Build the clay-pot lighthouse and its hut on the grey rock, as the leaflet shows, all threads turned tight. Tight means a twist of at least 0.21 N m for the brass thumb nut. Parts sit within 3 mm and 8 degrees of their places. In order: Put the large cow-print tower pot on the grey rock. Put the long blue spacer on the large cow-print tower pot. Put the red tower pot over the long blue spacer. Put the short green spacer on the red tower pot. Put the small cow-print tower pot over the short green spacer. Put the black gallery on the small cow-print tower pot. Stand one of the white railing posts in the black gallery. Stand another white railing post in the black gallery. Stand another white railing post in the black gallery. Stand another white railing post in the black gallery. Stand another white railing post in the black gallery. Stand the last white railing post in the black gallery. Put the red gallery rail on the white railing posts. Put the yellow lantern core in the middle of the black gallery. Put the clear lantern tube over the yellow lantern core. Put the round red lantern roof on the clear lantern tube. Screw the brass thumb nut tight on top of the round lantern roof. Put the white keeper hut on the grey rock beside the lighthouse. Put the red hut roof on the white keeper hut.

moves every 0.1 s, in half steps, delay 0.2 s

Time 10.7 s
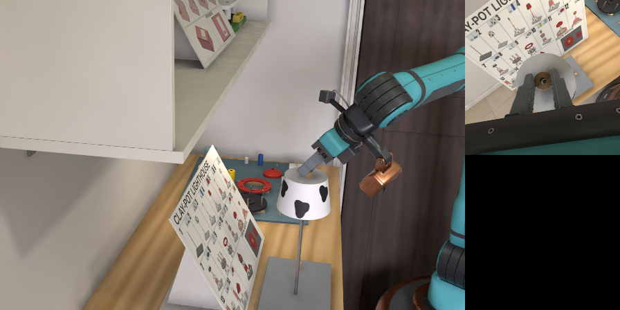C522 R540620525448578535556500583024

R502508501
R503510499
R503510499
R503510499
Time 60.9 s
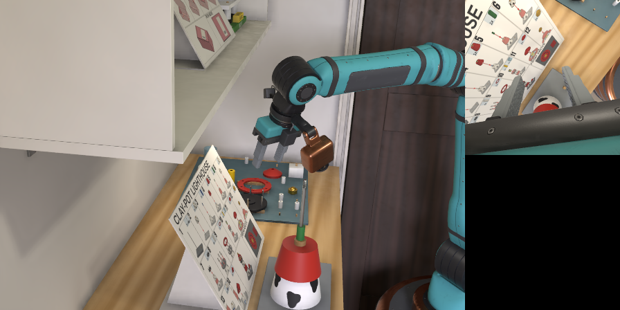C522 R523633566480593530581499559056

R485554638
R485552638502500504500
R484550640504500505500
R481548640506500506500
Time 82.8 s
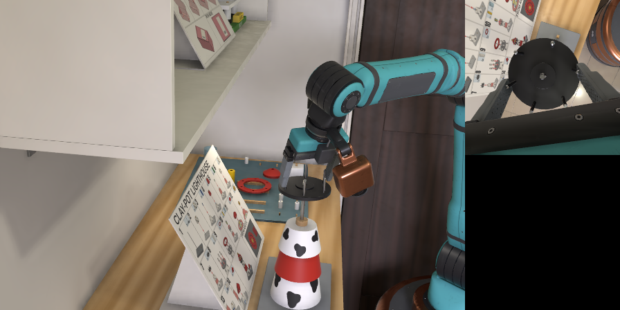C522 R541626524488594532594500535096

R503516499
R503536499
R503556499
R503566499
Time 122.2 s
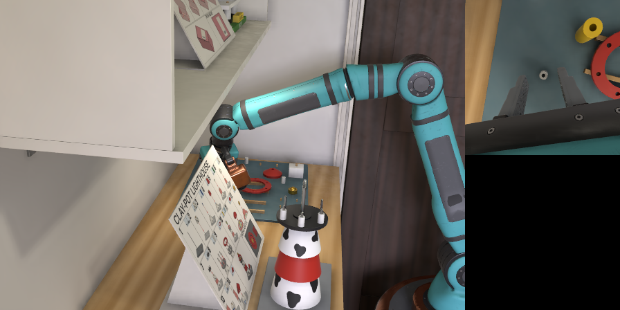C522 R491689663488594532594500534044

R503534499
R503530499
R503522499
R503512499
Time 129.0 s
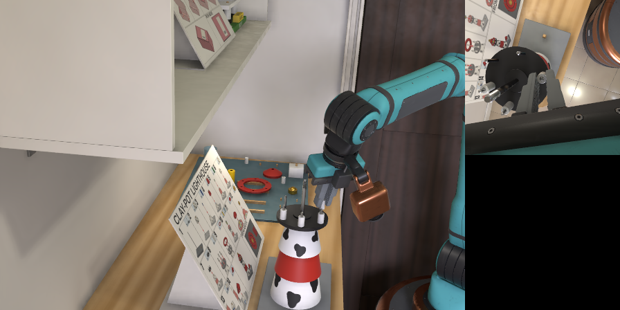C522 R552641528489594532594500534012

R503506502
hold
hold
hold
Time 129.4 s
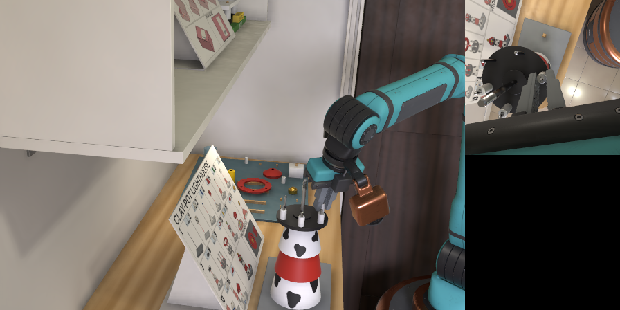C522 R552643528488594531594500534012

R503498499500500500511
hold
hold
hold
R503494502
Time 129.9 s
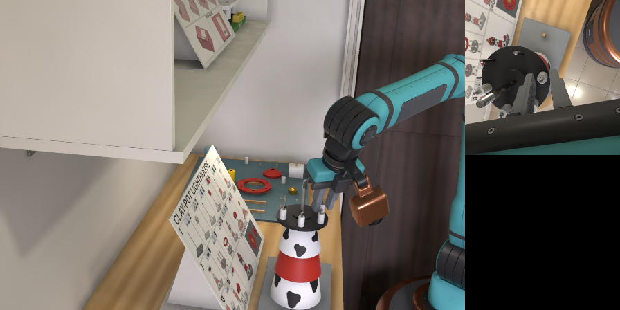C522 R552644528489594531594500534023

R503472502
R503450502
R503438502
R503440507
R504458528498500499500
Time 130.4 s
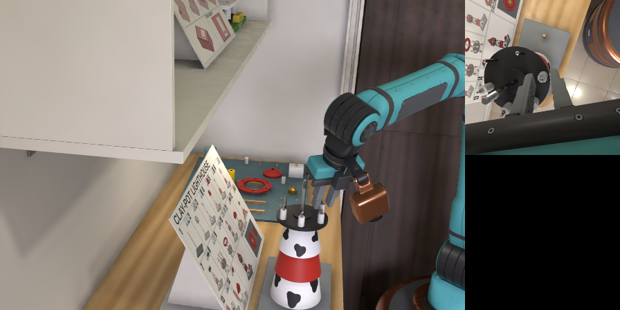C522 R552641528489594532594500534023

R505476554496500500500
R506494587492500498500
R508508612490500497500
R509516629486500496500
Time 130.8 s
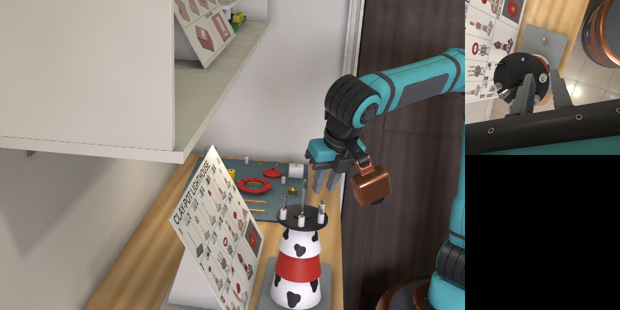C522 R552633531489595531594500534023

R511522637484500495500
R510524639484500495500
R509526641484500495521
R507530640484500495500
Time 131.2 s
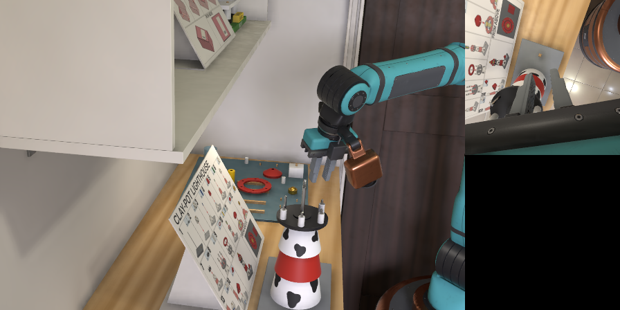C522 R553636550491597524594500534023

R507532640483500494500
R505534639483500494500
R502538637485500493500
R499542637485500493500
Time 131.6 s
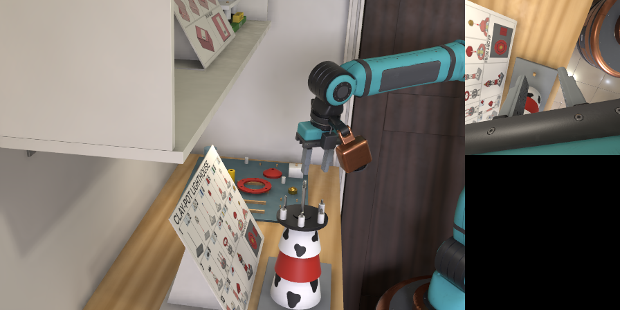C522 R553641573494599515594500534044

R496546635487500495500
R496548635486500496500
R494550634488500497500
R494552634
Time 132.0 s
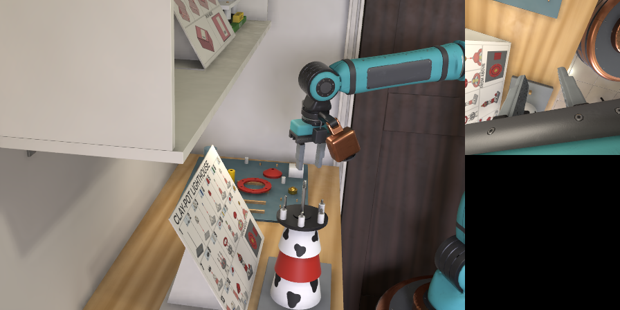C522 R553648594498600505594500535044

R494554634
R494554634
R496554635
R495554637
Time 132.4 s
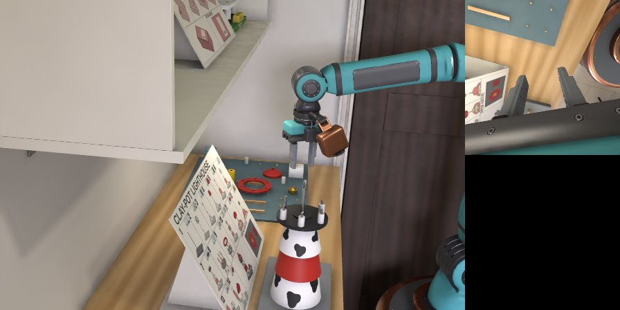C522 R552656616500600499594501535044

R495554637
R493554636
R494556634
R494556634
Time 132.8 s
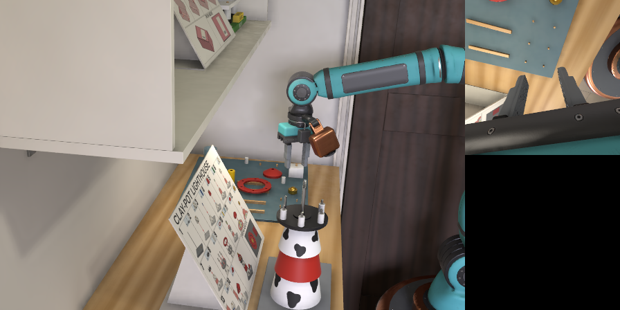C522 R551665637499600499594501535044

R494558634
R494558634
R494560630
R494558618
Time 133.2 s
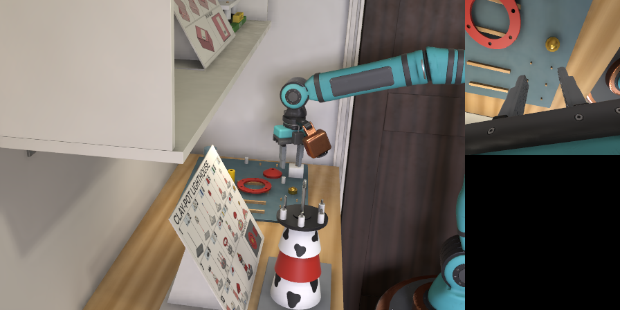C522 R549674658499600499594501535044

R496554600
R497548571
R499540541
R500526519
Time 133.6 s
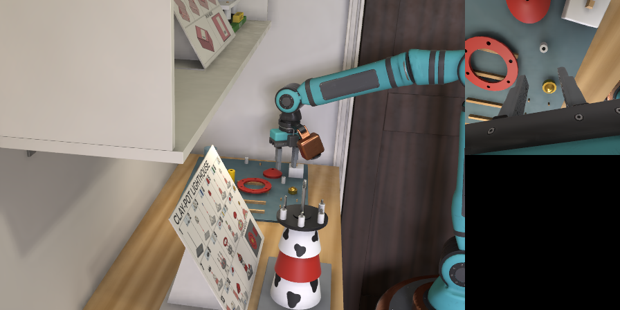C522 R548684678499600499594501535044

hold
hold
hold
R501500498
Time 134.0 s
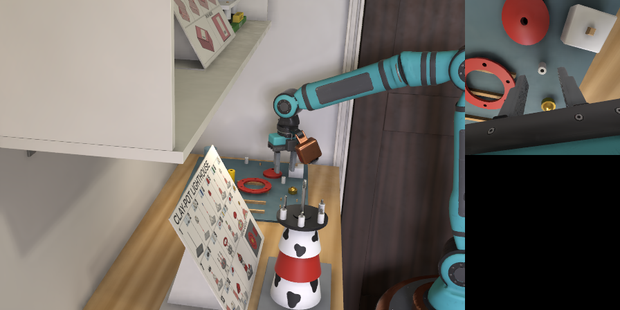C522 R548689683499600500594501535044

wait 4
R501498498
hold
hold
R500510500500500500486
R500520500
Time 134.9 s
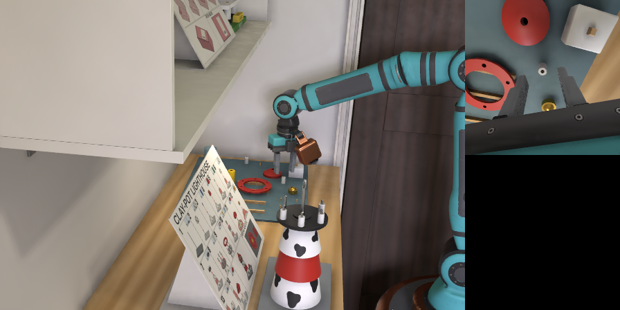C522 R548690683499600500594500535044

R500532500
R501536498
R501532498
R501524498
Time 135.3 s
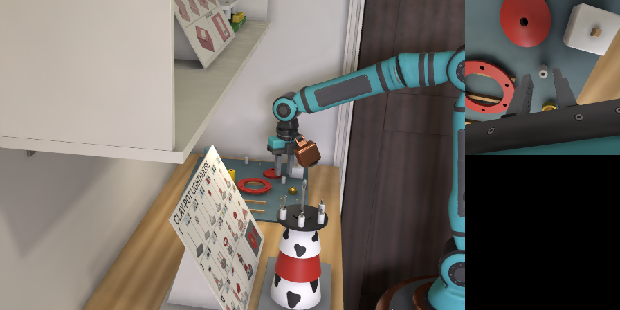C522 R548693683500600500594500535030

R503514499
hold
hold
hold
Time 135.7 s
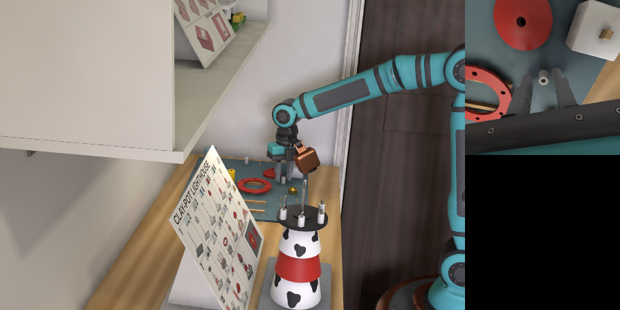C522 R548697683500600500594500535030

R500498500500500500470
hold
hold
hold
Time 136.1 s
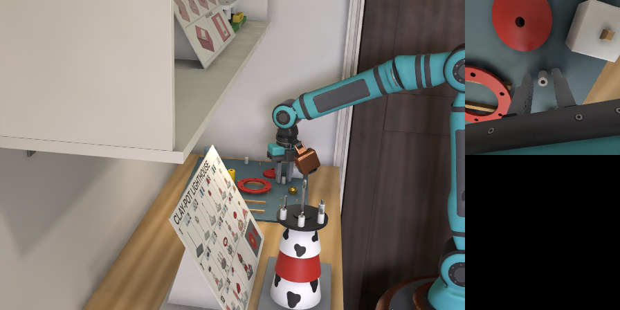C522 R548698683500600500594500535018

R503488499
R503470499
R502456489
R500450469
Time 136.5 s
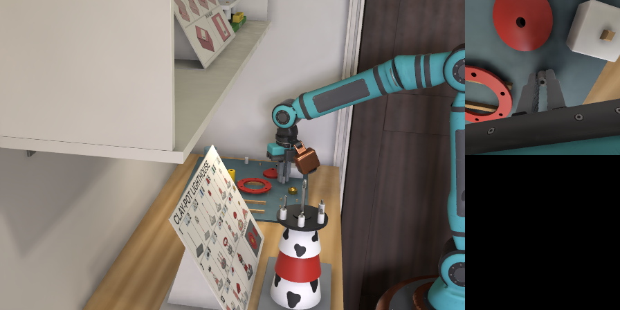C522 R548697683500600500594500535012

R497448440
R493444407
R491440383
R489436367
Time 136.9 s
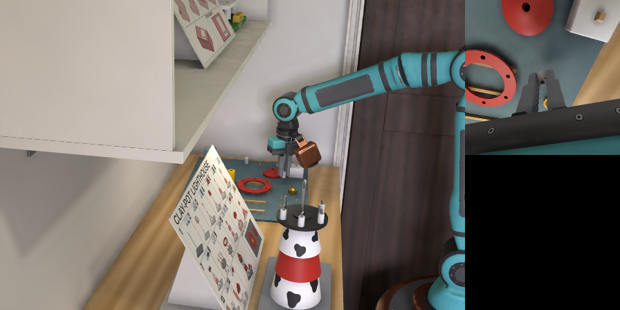C522 R547690677500600500594500534012

R490436361
R489436358
R489438358
R489438358
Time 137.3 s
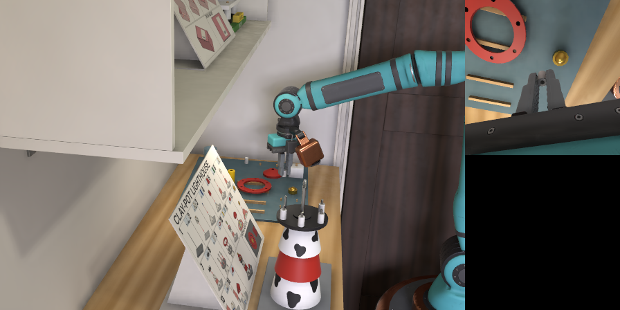C522 R545680657500600501594500534012

R489438358
R490438357
R489440356
R489440356
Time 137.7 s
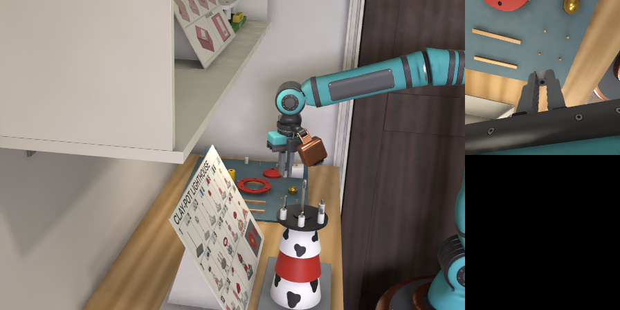C522 R543670634500600501594500534012

R489440356
R490440357
R489440358
R488440357
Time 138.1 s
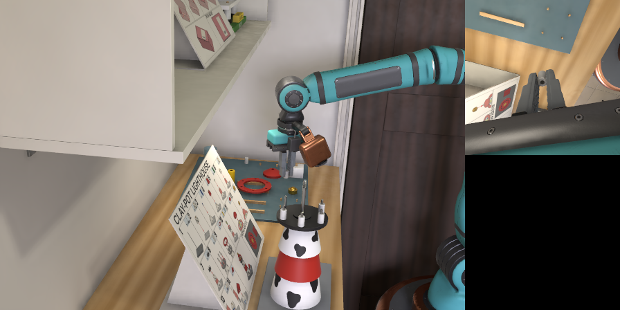C522 R541661612500600501594500534012

R486442356
R484442355
R484442355
R484444355
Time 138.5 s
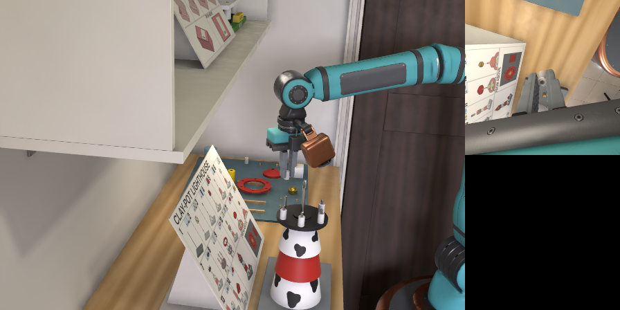C522 R539652589500600501594500534012

R484446355
R484446355
R484446355
R485448354
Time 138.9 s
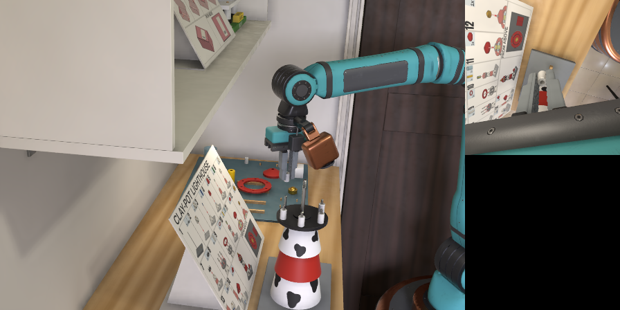C522 R536644566500600501594500534012

R487454359
R488460369
R490474396
R494492429
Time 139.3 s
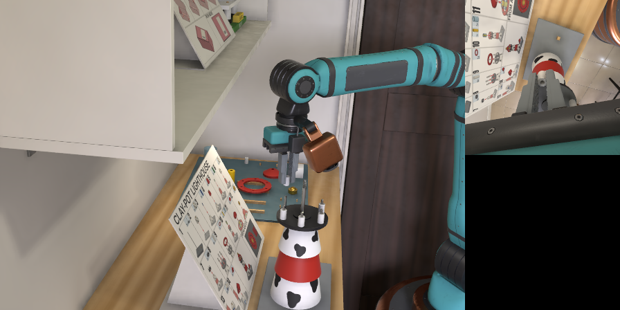C522 R534636543500600501594500534012

R499502460
R501504479
hold
hold
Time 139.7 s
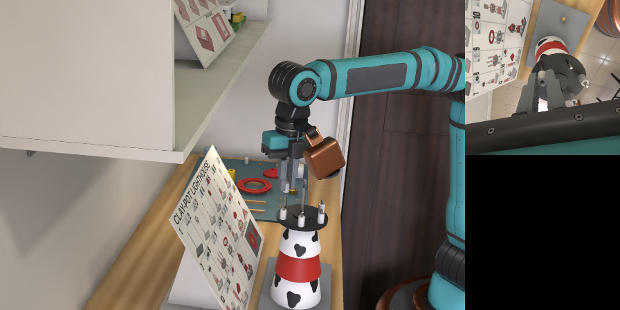C522 R532635532500600500594500534012

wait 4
R503496502
R505496503
hold
hold
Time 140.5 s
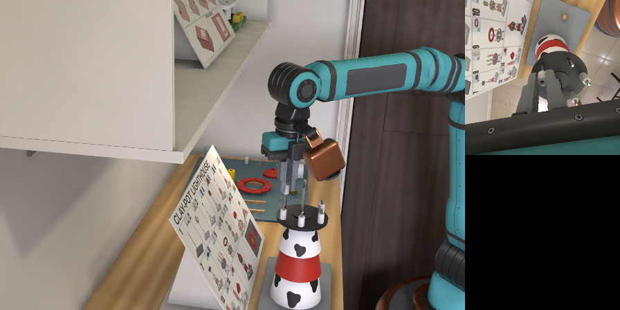C522 R532635531500600500594500535012

hold
R502498501
hold
R501500503
R501504503
R502508504
R503510502
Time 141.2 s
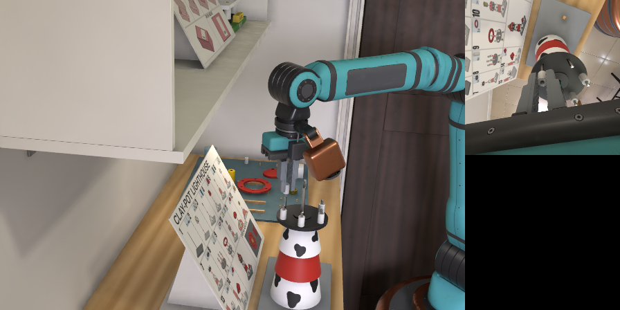C522 R532635531500600500594500535012

R504510500
R503512499
R503512499
R503512499
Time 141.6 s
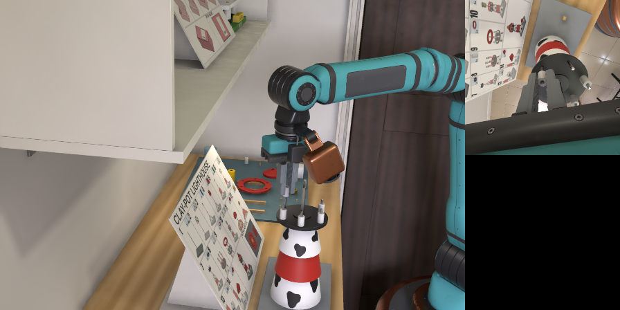C522 R532637532500600500594500535012

R503512499
R503512499
R503512499
R502512501
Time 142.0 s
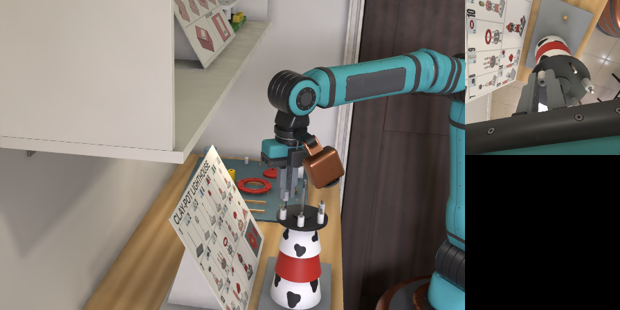C522 R532639531500600500594500535012

R503512499
R503512499
R503512499
R502512501
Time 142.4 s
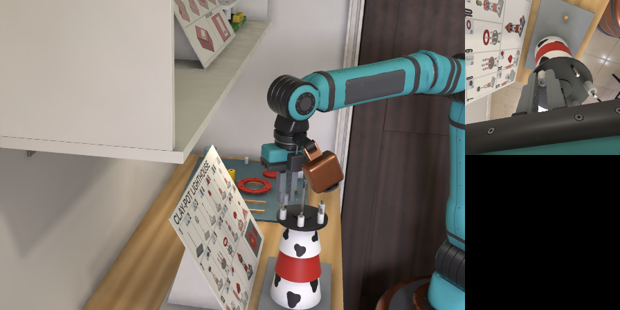C522 R532642531500600500594500535012

R502510501
hold
R503502499
hold
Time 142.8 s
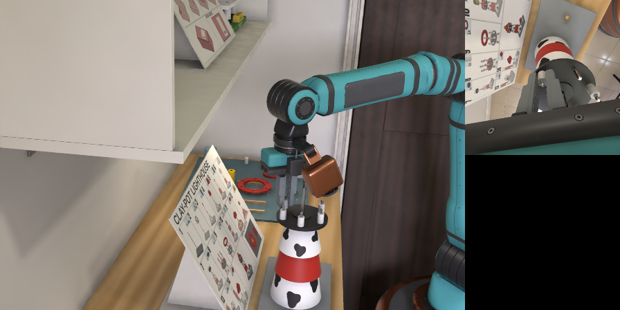C522 R532644531500600500594500535012

hold
hold
R503498502500500500511
hold
hold
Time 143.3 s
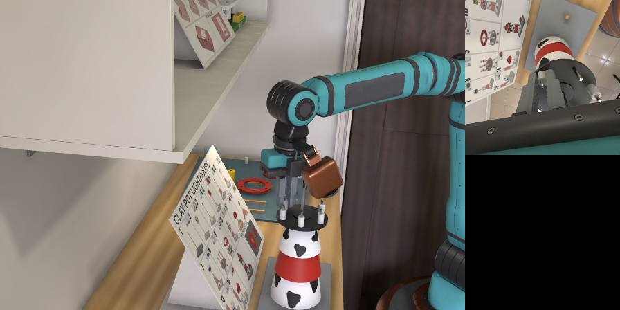C522 R532644531500600500594500535012

hold
R503492499
R503472499
R503452502
R502446508
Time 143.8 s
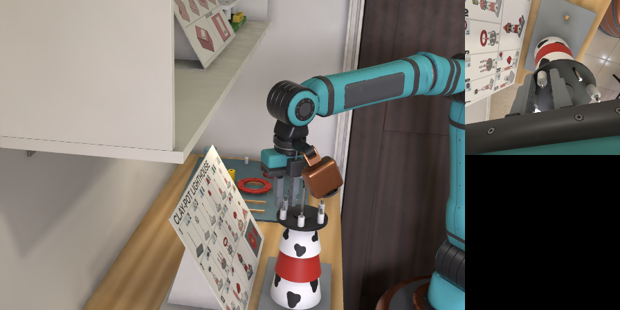C522 R532644531500600500594500535023

R503452518
R504470547
R505484578
R507498609
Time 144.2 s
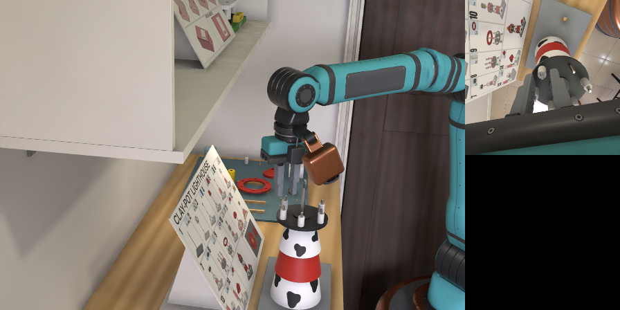C522 R532637533500600500594500535023

R506508630
R506514641502502501500
R506520646506502501500
R506522649510500503500
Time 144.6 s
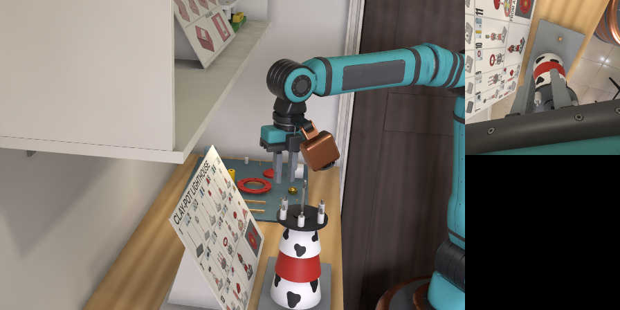C522 R532637550500600500594500535023

R505524647511500504521
R505524647513500505500
R505526647514500504500
R503528646514500504500
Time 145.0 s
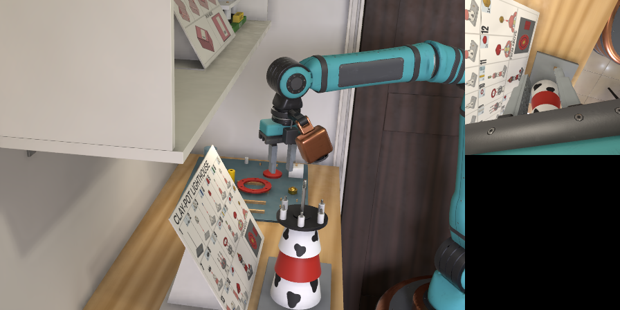C522 R533641573498600504594500534044

R501528645514500504500
R499532646513500505500
R499532646513500505500
R497534645515500507500
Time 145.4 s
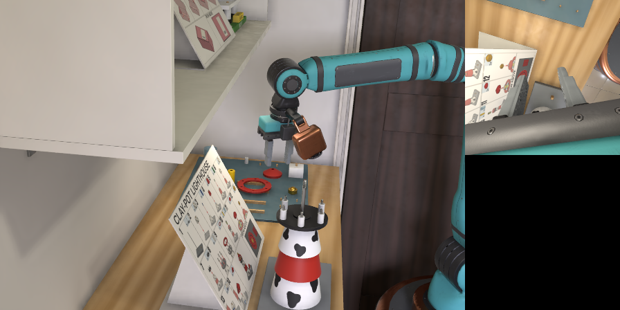C522 R533646596496599510594500534044

R495536644516500505500
R491538644516500505500
R491540644514500504500
R488542644513500505500
